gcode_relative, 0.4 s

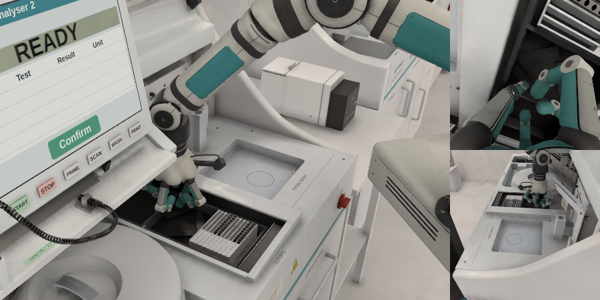R 436 507 36, 8 -8 -99, -25 96 -10, 21, tips 0 -2 147, 26 -8 108, 16 22 108, -16 22 109, -26 -8 108. Camera -553 695 792, 82 -24 -52, -26 -96 4

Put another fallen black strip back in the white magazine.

G91 G1 X-16.8 Y18.5 Z34.8 A3.3 B3.0 C-16.2 S20.0
